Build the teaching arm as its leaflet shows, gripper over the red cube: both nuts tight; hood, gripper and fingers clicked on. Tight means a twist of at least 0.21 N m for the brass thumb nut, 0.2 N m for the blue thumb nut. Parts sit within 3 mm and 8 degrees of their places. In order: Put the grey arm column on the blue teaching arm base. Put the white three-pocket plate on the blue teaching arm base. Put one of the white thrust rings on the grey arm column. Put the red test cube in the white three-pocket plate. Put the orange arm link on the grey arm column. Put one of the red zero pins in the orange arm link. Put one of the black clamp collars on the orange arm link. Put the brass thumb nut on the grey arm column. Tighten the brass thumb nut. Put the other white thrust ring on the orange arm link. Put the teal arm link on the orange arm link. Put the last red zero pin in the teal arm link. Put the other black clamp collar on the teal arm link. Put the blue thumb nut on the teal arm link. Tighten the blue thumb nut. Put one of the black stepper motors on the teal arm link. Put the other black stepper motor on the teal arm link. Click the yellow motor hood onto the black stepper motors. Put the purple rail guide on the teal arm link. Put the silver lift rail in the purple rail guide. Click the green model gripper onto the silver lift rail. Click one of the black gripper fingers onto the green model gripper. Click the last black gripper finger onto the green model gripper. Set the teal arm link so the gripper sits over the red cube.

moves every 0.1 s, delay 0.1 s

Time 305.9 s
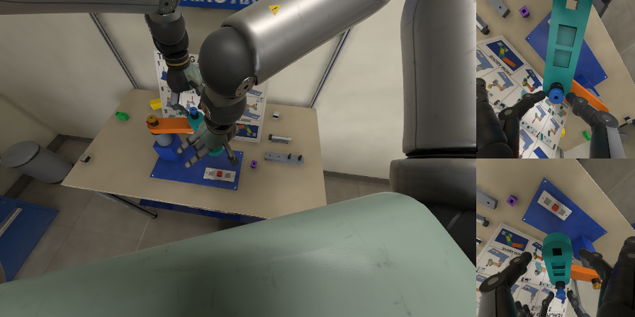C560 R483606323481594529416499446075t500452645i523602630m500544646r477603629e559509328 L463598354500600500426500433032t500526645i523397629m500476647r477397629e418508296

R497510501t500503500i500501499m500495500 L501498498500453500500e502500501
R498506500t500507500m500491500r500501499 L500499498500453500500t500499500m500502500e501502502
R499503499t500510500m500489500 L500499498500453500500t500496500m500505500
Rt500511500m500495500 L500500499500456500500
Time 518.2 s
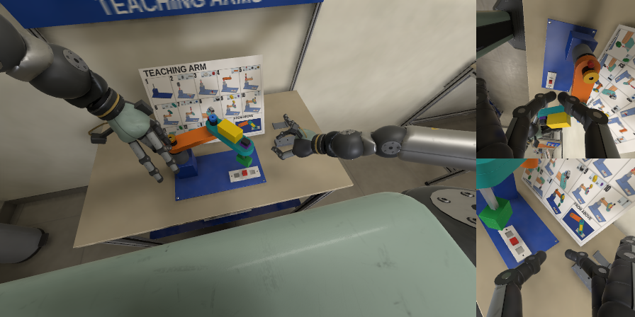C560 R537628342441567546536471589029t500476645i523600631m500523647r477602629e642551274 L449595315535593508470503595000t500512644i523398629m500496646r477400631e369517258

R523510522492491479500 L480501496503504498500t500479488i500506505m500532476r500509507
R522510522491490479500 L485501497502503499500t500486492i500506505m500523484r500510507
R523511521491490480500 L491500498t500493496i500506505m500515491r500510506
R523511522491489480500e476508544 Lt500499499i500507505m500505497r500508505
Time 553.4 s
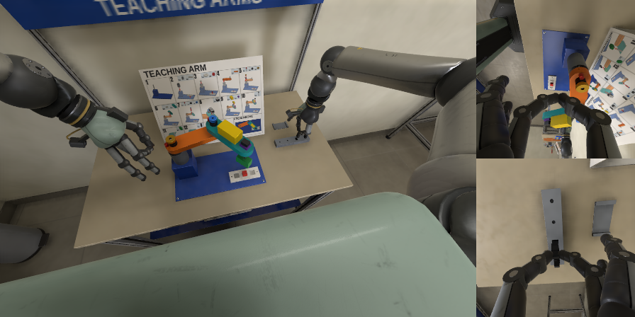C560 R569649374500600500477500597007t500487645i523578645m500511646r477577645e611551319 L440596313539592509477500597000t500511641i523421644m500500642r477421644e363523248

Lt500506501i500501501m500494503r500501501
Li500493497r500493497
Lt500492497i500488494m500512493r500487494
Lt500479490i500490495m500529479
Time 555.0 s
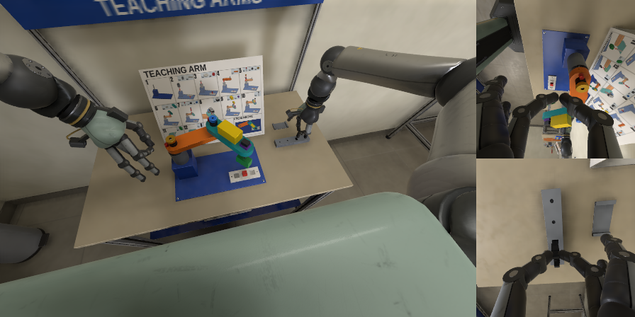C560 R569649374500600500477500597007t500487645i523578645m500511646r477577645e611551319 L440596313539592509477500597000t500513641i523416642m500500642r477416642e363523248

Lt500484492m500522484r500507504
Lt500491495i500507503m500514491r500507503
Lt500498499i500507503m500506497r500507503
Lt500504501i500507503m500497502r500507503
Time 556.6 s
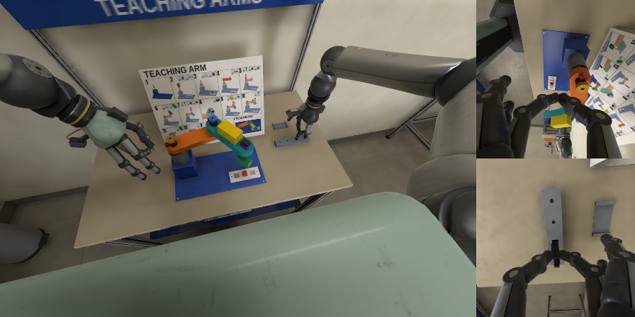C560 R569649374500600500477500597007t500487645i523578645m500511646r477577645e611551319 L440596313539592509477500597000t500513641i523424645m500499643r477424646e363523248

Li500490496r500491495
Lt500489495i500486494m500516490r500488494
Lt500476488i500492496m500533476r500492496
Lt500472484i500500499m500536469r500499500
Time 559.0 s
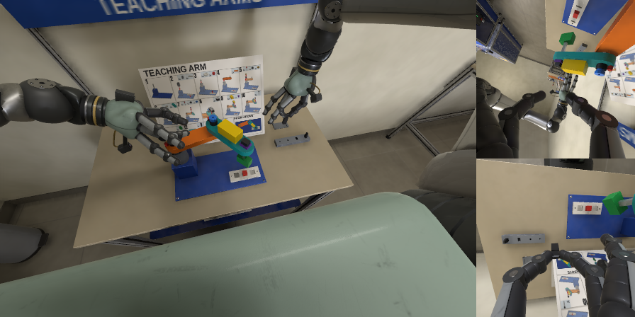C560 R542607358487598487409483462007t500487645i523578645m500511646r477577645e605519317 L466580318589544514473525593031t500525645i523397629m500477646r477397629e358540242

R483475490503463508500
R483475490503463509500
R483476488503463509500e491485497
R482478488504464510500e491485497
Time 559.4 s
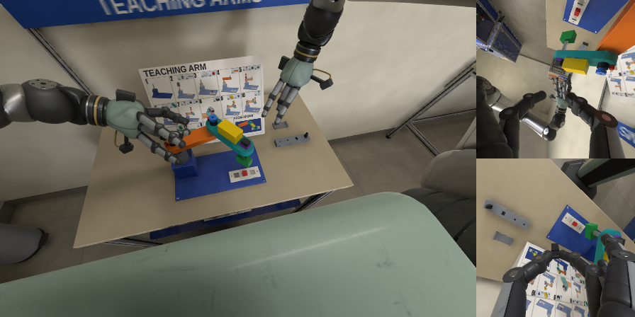C560 R535596354483597483446477419007t500487645i523578645m500511646r477577645e602513316 L467579318589544514473525593030t500525645i523397629m500477646r477397629e358540242

R480480487505464510500
R478482487505464510500
R476484486505464511500
R476486485505464511500
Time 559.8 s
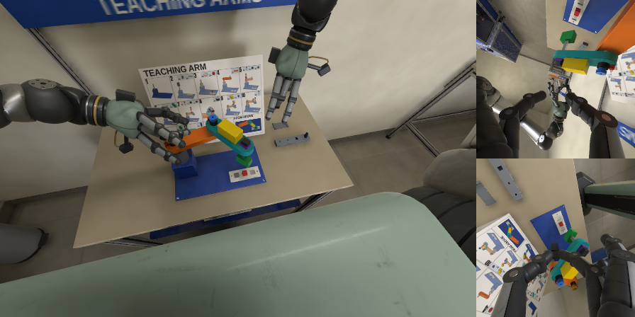C560 R526587349480596479501479402007t500487645i523578645m500511646r477577645e599507315 L467579318589544514473525593030t500525645i523397629m500477646r477397629e358540242

R475488484506464512500
R474491484506465512500
R472493483507465513500
R471494482507465513500
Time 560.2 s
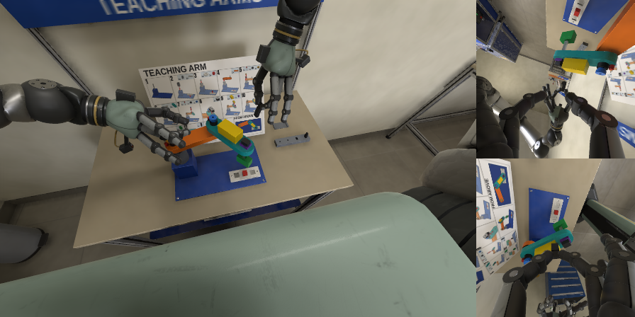C560 R515582342476594475555491417007t500487645i523578645m500511646r477577645e595505315 L467579318589544514473525593030t500525645i523397629m500477646r477397629e358540242

R470496482507466513500
R468498482508466514500
R469500481508468513500
R470499481507471512500
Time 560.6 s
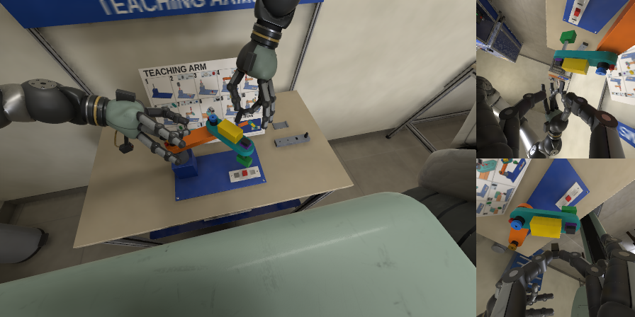C560 R501581334472591471589513457007t500487645i523578645m500511646r477577645e590504317 L467579318589544514473525593030t500525645i523397629m500477646r477397629e359540242

R472499483506474511500e485497505
R475499484506478510500e486497504
R479499486505483509500e488499504
R483499489504487507500
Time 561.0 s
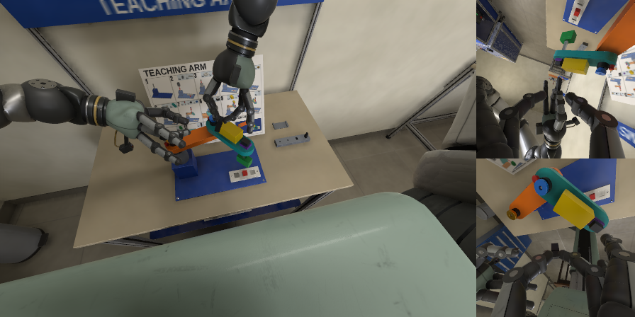C560 R488581326470590468595531497007t500487645i523578645m500511646r477577645e583502319 L467579318589544514473525593030t500525645i523397629m500477646r477397629e359540242

R487500491503491505500
R492500494502494503500
R496499496501496502500
R499499498
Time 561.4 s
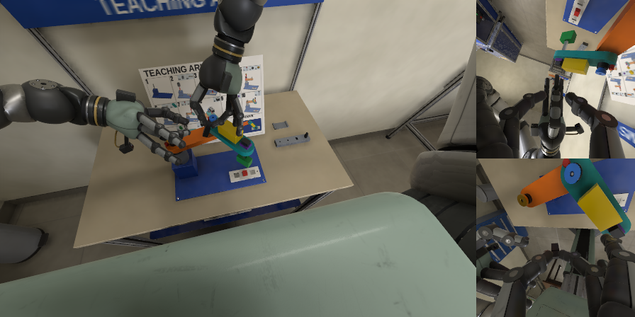C560 R482581323468589467592538513007t500487645i523578645m500511646r477577645e580502320 L467580318589544514473525593030t500525645i523397629m500477646r477397629e359540242

hold
hold
hold
hold
L501499499
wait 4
R502499499 L502499499
hold
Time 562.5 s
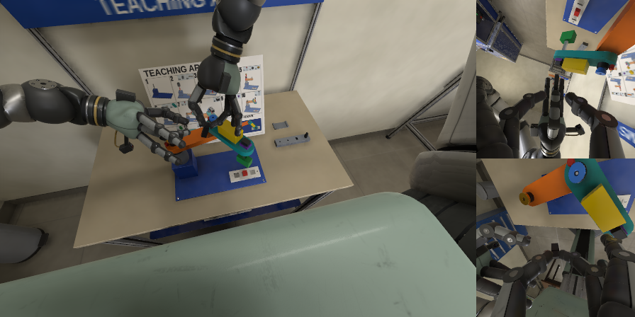C560 R481581322468588467591539514007t500487645i523578645m500511646r477577645e580502320 L467579318589544514473525593030t500525645i523397629m500477646r477397629e359540242

hold
L506501500
L510503501501501500500
L516506501501502499500t500497500i500501501m500506499r500501501
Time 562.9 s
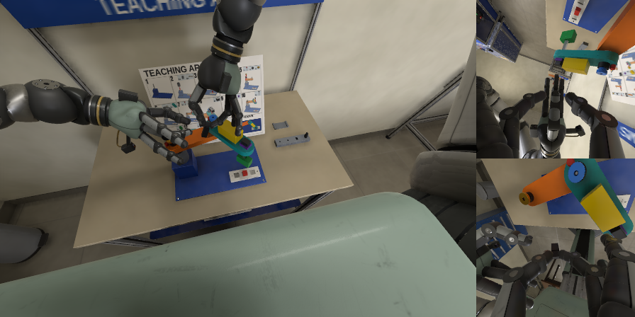C560 R481581322468588467591539514007t500487645i523578645m500511646r477577645e580502321 L468580318589544514474525593030t500525645i523397629m500477646r477397629e359540243

L519507502t500499500i500500501m500501500r500501500
L519507502m500501500
L516506501501501500500t500494499i500502502m500508498r500501501
L511504500t500499500i500501500m500500501r500498498
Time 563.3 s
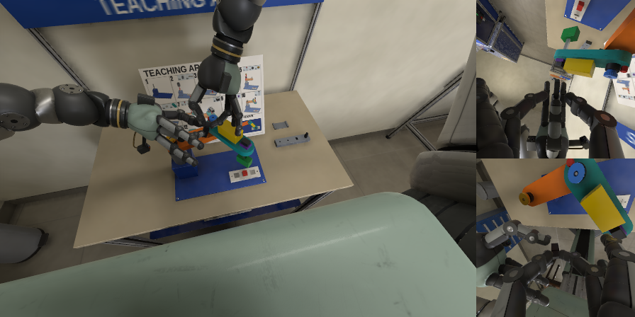C560 R481581322468588467591539514007t500487645i523578645m500511646r477577645e580502320 L476583319590543512476525594026t500523645i523397629m500480646r477401632e361540250

L508502500t500497499m500504499
Lt500501501i500498499m500496501r500496497
L502500499
Lt500500501m500500501r500497497
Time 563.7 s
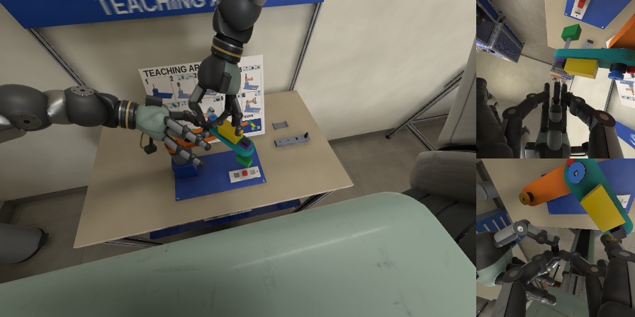C560 R481581322468588467591539514007t500487645i523578645m500511646r477577645e580502320 L478584320590542512476524594022t500521644i523398629m500482646r477399631e362541253

Lt500496500m500504500
Lt500495500
Lt500495500m500505500
Lt500495500m500504500
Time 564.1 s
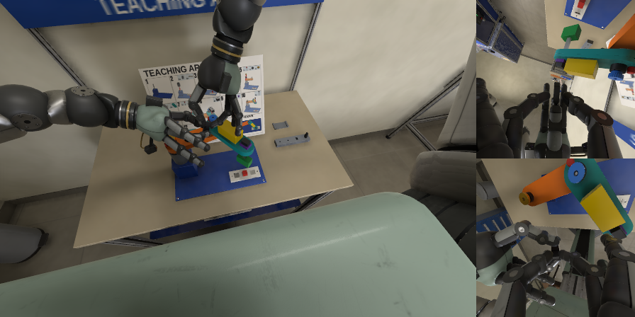C560 R481581322468588467591539514007t500487645i523578645m500511646r477577645e580502320 L478584320590542512476524594017t500519645i523397629m500484646r477397629e362541253

Lt500495500m500504500
Lt500495500m500505500
Lt500495500
Lt500495500m500505500
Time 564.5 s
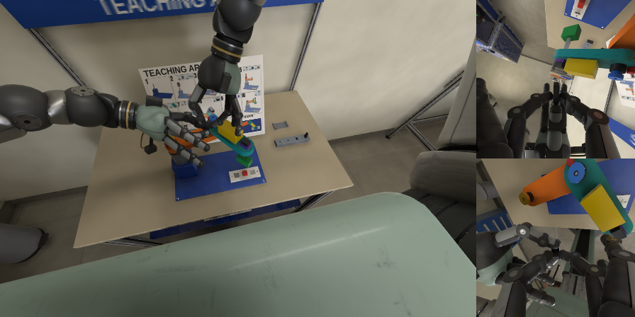C560 R481581322468588467591539514007t500487645i523578645m500511646r477577645e580502320 L478584320590542512476524594007t500514645i523397629m500489647r477397629e362541253

Lt500497499i500501501m500504498r500501501
Lt500493496i500505504m500512494r500505504
Lt500489494i500506505m500518490r500506505
Lt500488494i500506505m500518491r500506505
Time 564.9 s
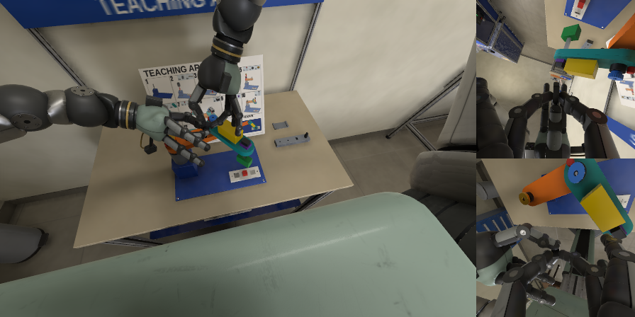C560 R481581322468588467591539514007t500487645i523578645m500511646r477577645e580502320 L478584320590542512476524594005t500512645i523400631m500490646r477400631e362541253

Lt500488495i500506505m500518492r500506505
Li500506505r500506505
Li500507505r500507505
Li500507505r500507504
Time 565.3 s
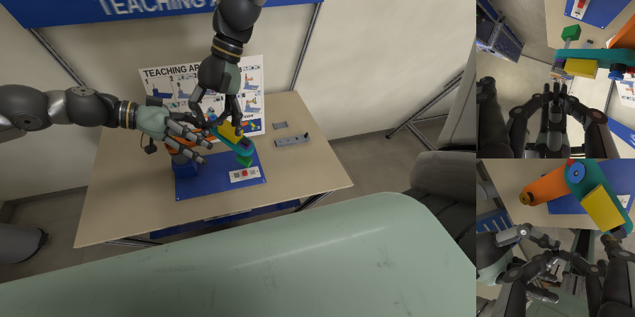C560 R481581322468588467591539514007t500487645i523578645m500511646r477577645e580502320 L478584320590542512476524594004t500512645i523406637m500491646r477407637e362541253

Lr500507504
Li500504503r500507504
Rt500508497m500488495 Li500502501r500507504
Rt500503499m500496498
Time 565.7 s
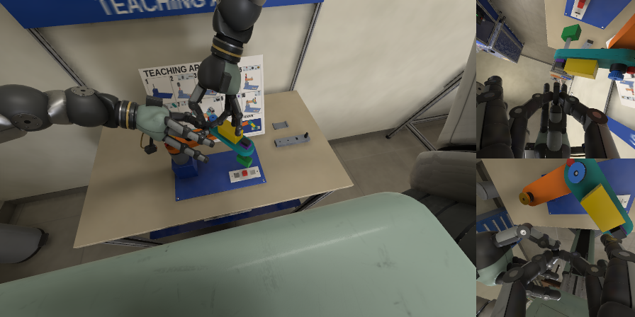C560 R481581322468588467591539514007t500487645i523578645m500511646r477577645e580502320 L478584320590542512476524594004t500512645i523412641m500491646r477415642e362541253

Rt500499500m500501500 Li500499499m500518491r500505502
hold
Rt500499500 Lr500503501
Rt500499500m500501500
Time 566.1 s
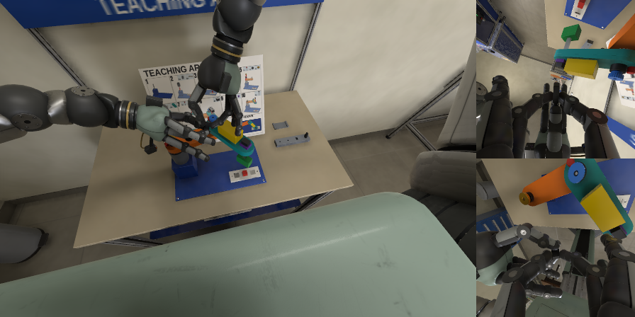C560 R481581322468588467591539514010t500486645i523578645m500513647r477577645e580502320 L478584320590542512476524594004t500512645i523416643m500491646r477421644e362541253

Rt500497500i500503499m500503500r500503499
Rt500492500i500510495m500507500r500510495
Rt500492500i500514492r500514493
Rt500494500i500514492r500514492
Ri500513491r500512492
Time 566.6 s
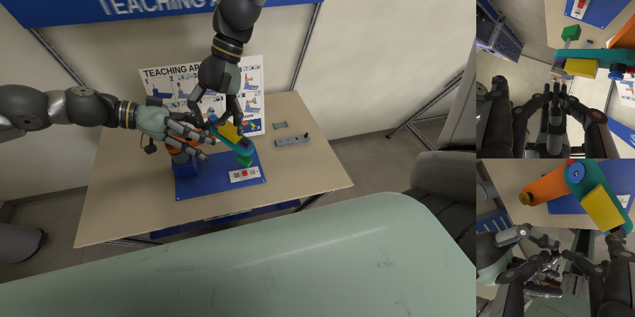C560 R481581322468588467591539514021t500480645i523585641m500518646r477585641e580502320 L478584320590542512476524594004t500512645i523416643m500491646r477422645e362541253

Rt500499500i500511492m500501500r500511492
Ri500508493r500509493
Rr500506495
Ri500503498
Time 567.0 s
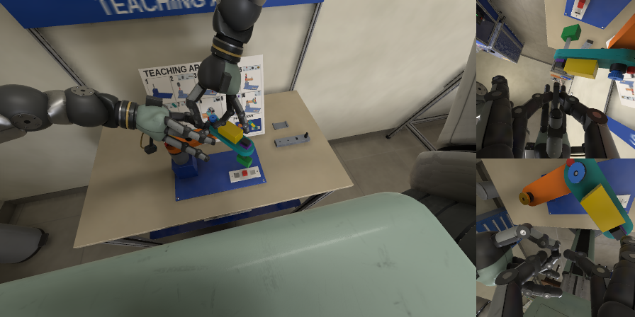C560 R481581322468588467591539514026t500477645i523600632m500520647r477599632e580502320 L478584320590542512476524594004t500512645i523416643m500491646r477422645e362541253

hold
Rr500501499
hold
R502499499
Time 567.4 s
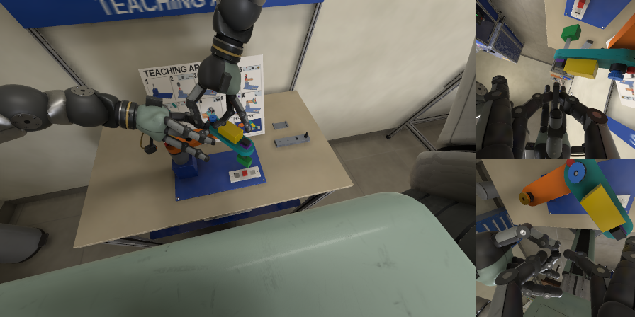C560 R481581322468588467591539514026t500477645i523603629m500521647r477602629e580502320 L478584320590542512476524594004t500512645i523416643m500491646r477422645e362541253

R503496500
R504492501
R506486504
R510483505500501499500t500502500m500498500 L501500498499499500500
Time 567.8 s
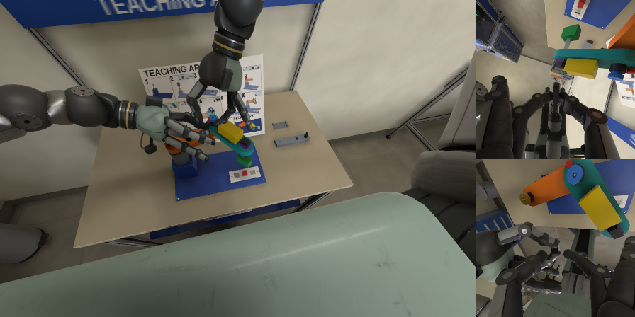C560 R482578323468588467591539514026t500477645i523602629m500521647r477602629e580502320 L478584320590542512476524594004t500512645i523416643m500491646r477422645e362541253

R515490504500506496500t500505500m500495500 L501502497498498499500
R518502502500511492500t500505500 L502505496496496498500
R518510501501515489500t500505500m500495500 L503510494492493498500
R517514499502518487500t500505500m500495500 L503514492488491497500
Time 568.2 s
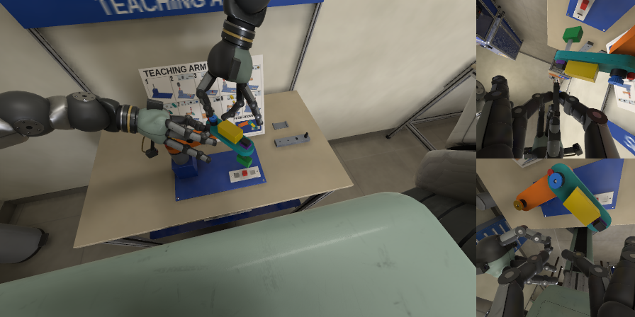C560 R489576326471591471595531503018t500481645i523602629m500517647r477602629e583499317 L479586319590541514472529591004t500512645i523416643m500491646r477422645e361542253

R516516498503521486500t500505500m500495500 L502517490484487495500e498510493
R516516497504523486500t500505500m500495500 L503520489480484493500e495512491
R516516497505524486500t500505500m500495500 L504521487477482491500e495516490
R516516498505524487500t500505500m500495500 L504523487475481489500e497518489
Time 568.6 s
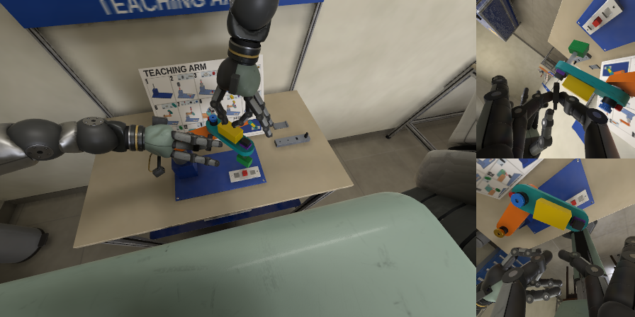C560 R496584325483597483595512472007t500486645i523602629m500511647r477602629e582498316 L480594315590538522459555573004t500512645i523416643m500491646r477422645e360546249

R515515498505521489500t500505500m500495500 L504522488475481488500e497519490
R514513498505518491500t500505500m500495500e491496499 L504522489475481487500e498518492
R513511498505514493500t500501499m500498499 L504521490475481486500
R511510499504511495500t500505498i500499501m500492497r500498502 L504521492475482485500
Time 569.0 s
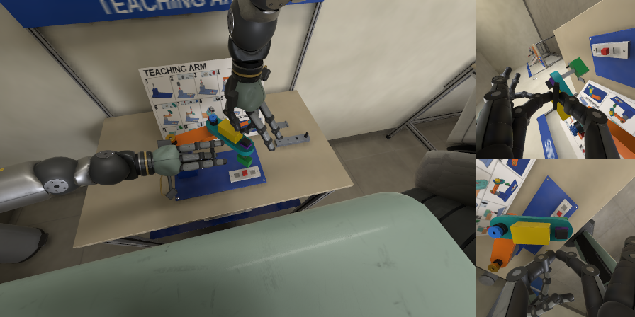C560 R502590325495600494584501445000t500491645i523602629m500507647r477602629e579496316 L482604311588532535457584532004t500512645i523416643m500491646r477422645e359554245

R508508498502508497500t500509496i500495504m500486493r500496504 L505522493475483484500
R506505499501505498500i500494505m500487494r500494505 L506521495475483483500
R504502499501502499500t500503499i500494505m500495498r500494505 L506521496476483482500
Ri500494505m500496498r500494505 L506521497476484481500
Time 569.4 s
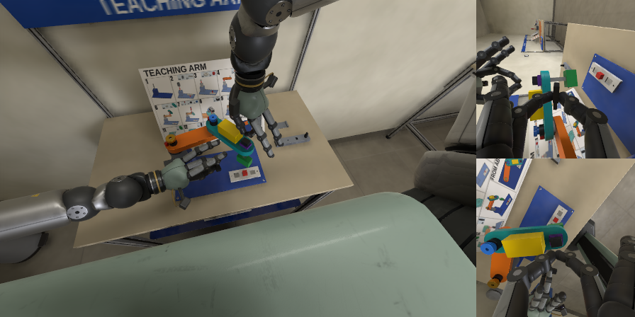C560 R505593325499600497577499436000t500492645i523598633m500505646r477598633e578496316 L483613309585526546478597487004t500512645i523416643m500491646r477422645e359564244

R501499499t500502499i500494504r500494505 L506521498476485480500e508525507
Ri500498502r500495503 L507520500477485479500e510526510
Rr500500499 L507520502478486479500
Ri500499500m500496498 L508521503479486478500
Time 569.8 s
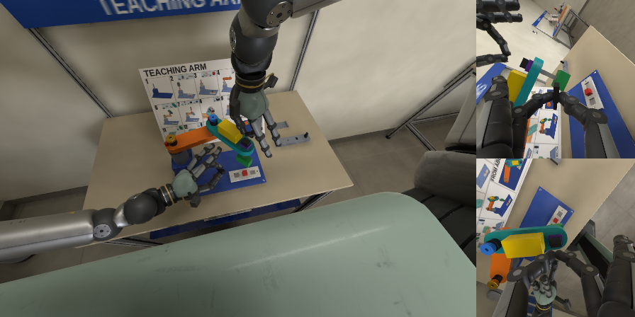C560 R505593325499600498577499437000t500491645i523593637m500506646r477591638e578496316 L486623309580519557514586451004t500512645i523416643m500491646r477422645e363575246

Ri500500499r500505496 L508521504479487477500
Ri500500499r500506496 L508521505479487476500
Ri500499501 L508521506480488475500e520533505
L509523507481489474500e522533505
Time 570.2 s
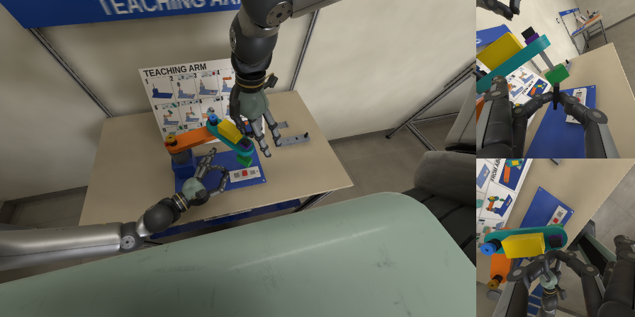C560 R505593325499600498577499437000t500492645i523593637m500506646r477592638e578496316 L489632312573512567552554434004t500512645i523416643m500491646r477422645e369589248

L510523508482490475500
L510522509483491477500
L511520510487492480500
Rt500502498 L511517511490494484500
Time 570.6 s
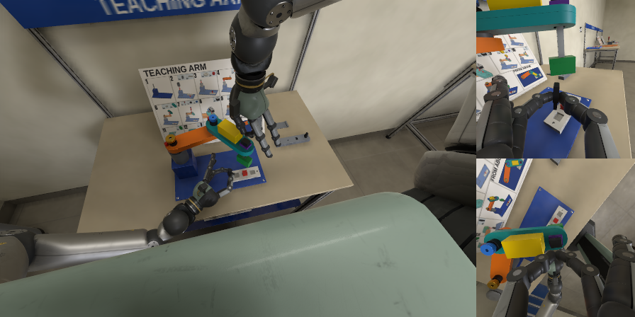C560 R505593325499600498577499437000t500492645i523591638m500506646r477594636e577496316 L493642317566505575574513434004t500512645i523416643m500491646r477422645e379603249

Ri500500499 L513512514494497491500
Rt500502499 L514507516
Rt500502499 L512503513e512505513
Ri500501500 L508501508
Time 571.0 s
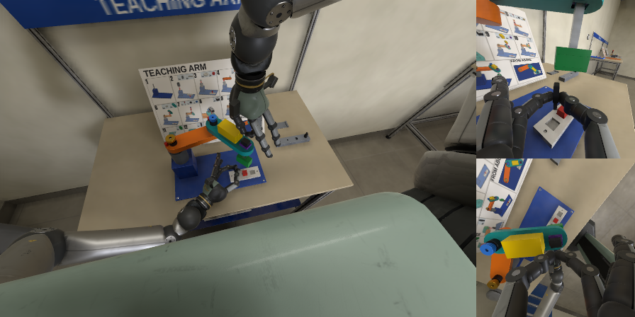C560 R505593325499600498577499437000t500491644i523590638m500506646r477594636e577496316 L498647323563502577577499437004t500512645i523416643m500491646r477422645e387611251

Rt500502499m500497499 L505499504
hold
hold
hold
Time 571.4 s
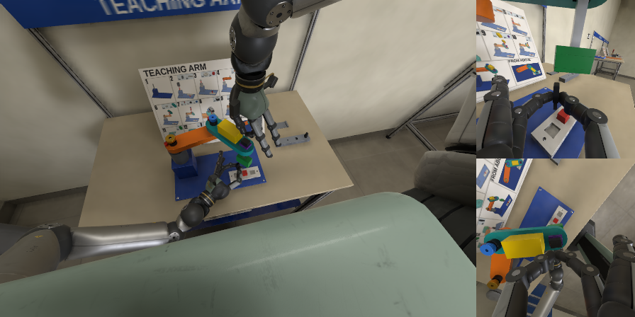C560 R505593325499600498577499437000t500491644i523591638m500506646r477594636e577496316 L500647325563503577577499437004t500512645i523416643m500491646r477422645e389612254

hold
L500500499
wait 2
Ri500500499
hold
Ri500500499
Ri500501500
L500499499
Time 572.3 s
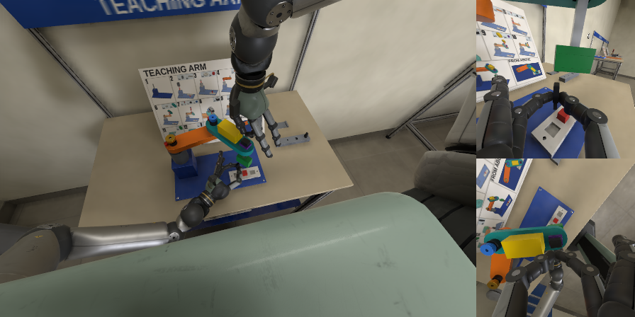C560 R505593325499600498577499437000t500491644i523591638m500506646r477594636e577496316 L500647325563503577577499437004t500512645i523416643m500491646r477422645e389612254

R500500499i500500501 L499499499
hold
Ri500500499
Ri500502499
R500499498i500501499
Ri500499500 L502499500500499500500
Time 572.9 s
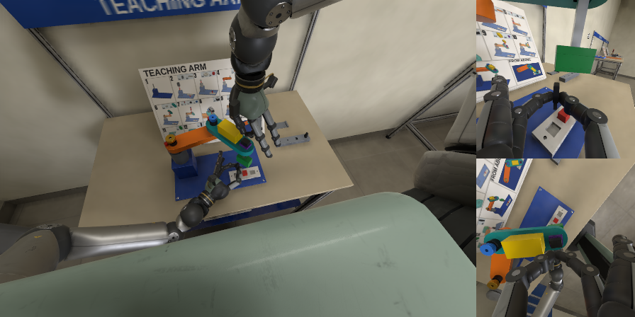C560 R505594325499600498577499437000t500491644i523592638m500506646r477594636e577496316 L499647325563503577577499437004t500512645i523416643m500491646r477422645e389611254

Ri500502498 L504498501501497501500
Ri500505496m500496498 L505497501501496501500
L504497502501496501500
L504498501501497501500
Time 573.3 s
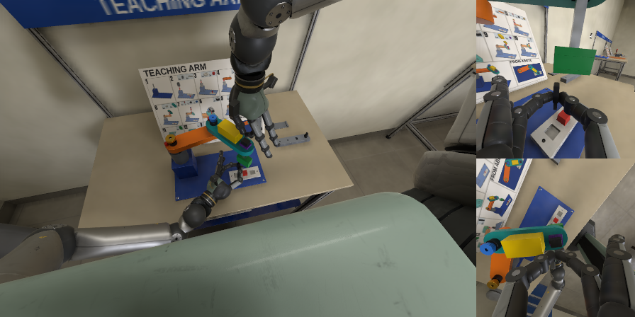C560 R505594325499600498577499437000t500491644i523590639m500506646r477594636e577496316 L501646326561503579579500439004t500512645i523416643m500491646r477422645e391613254

L504498501500497501500
L503498501500498501500
hold
hold
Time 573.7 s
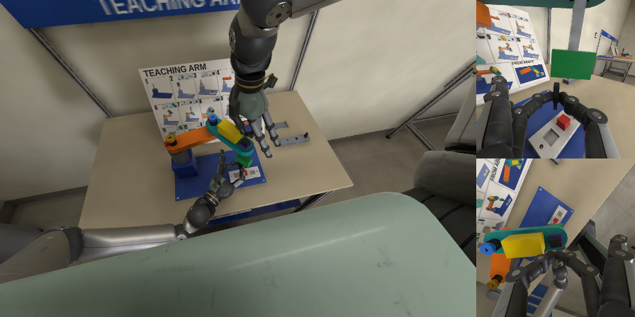C560 R505594325499600498577499437000t500491644i523591638m500505646r477594636e577496316 L502646327557503582582502443004t500512645i523416643m500491646r477422645e393615254

hold
Rm500497499
hold
L500499499
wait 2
L500498499498500502500
L500496499495499504500
L499494499491499507500
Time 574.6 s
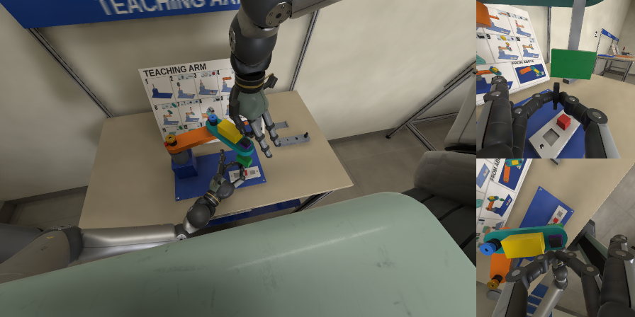C560 R505594325499600498577499437000t500491644i523591638m500506646r477594636e577496316 L502646327557505582582502443004t500512645i523415643m500491646r477422645e393615254

L500493498487499510500e490486511
L500493498487499511500e492486514
L500494498488499510500
L500494498491500507500
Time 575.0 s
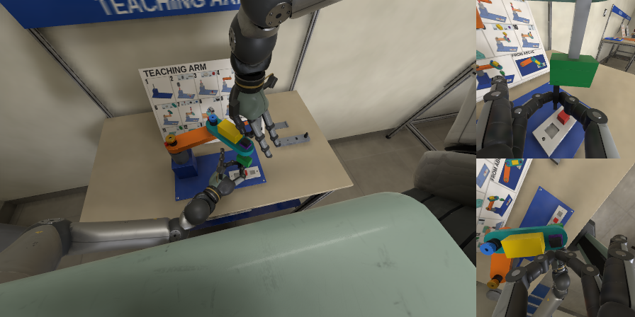C560 R505594325499600498577499437000t500491644i523591638m500506646r477594636e577496317 L502644327554526580582504443004t500512645i523415643m500491646r477422645e390610257

L500495498494500504500
L500496498497500502500
L500495499499500501500
L500495500
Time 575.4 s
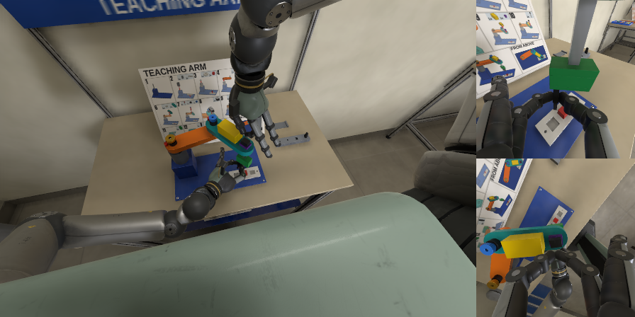C560 R505593325499600498577499437000t500491644i523591638m500506646r477594636e577496316 L501642326551538577582504443004t500512645i523415643m500491646r477422645e388607260

L500496499
L500497498
L499498497
L498499496
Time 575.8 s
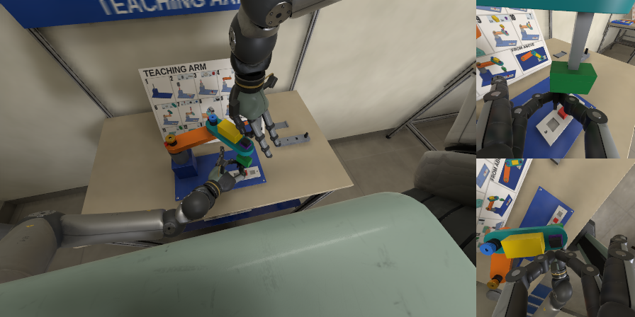C560 R505593325499600498577499437000t500491644i523591638m500506646r477594636e577496316 L501640326551538577582504443004t500512645i523415643m500491646r477422645e388607260

L499500496501500499500
L500501498505500497500
L501501500509500494500
L501501501512500491500
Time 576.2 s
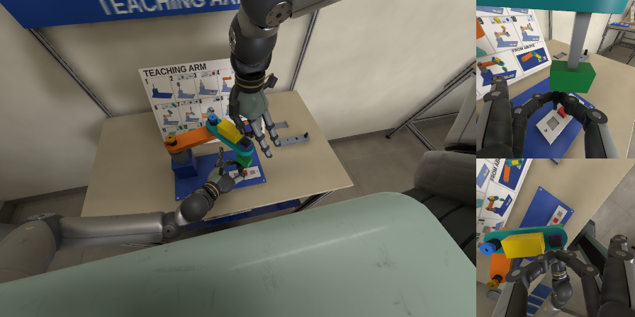C560 R505593325499600498577499437000t500491644i523591638m500506646r477594636e577496316 L501641325552535578582504444004t500512645i523415643m500491646r477422645e388608258

L502501501513500491500e507510493
L502501500513500491500
L502501501513500491500
L501500501508500494500
